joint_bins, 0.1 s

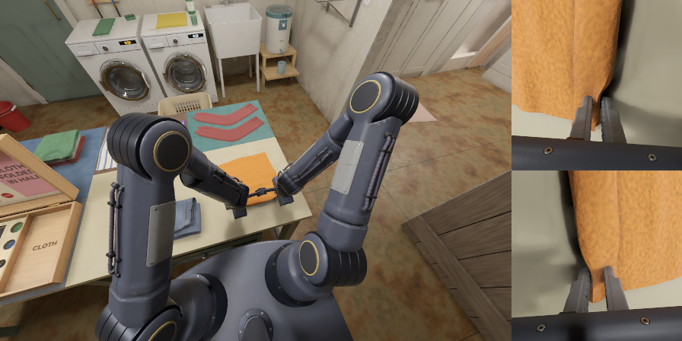R joints 13 39 7 136 -125 26 23, 362 -214 837, 28 0 -96, 96 0 28, 16. L joints -43 58 -3 118 -78 24 26, 360 -34 839, 28 1 -96, -96 0 -28, 10. Torso joints 555. Base. Head -16 56. Camera 41 -21 1557, 54 -16 -83, -28 -96 0

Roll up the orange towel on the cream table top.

128 128 128 128 128 128 128 34 128 128 128 128 128 128 128 22 128 128 128 128 128 128
